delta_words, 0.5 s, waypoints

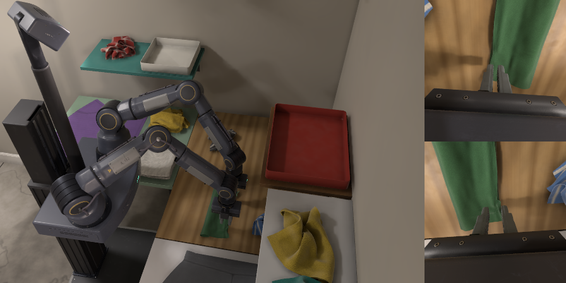R 28 1353 920, -2 100 0, 97 2 -22, 22. L 60 1353 1059, -2 100 1, -97 -3 22, 7. Base. Camera 2154, -1 70 72, 100 2 0

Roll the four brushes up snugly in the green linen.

R left 17 away 4 tipnear 1 tipright 3 close 22 L left 16 away 4 tipnear 1 tipright 3 close 7 B500500500
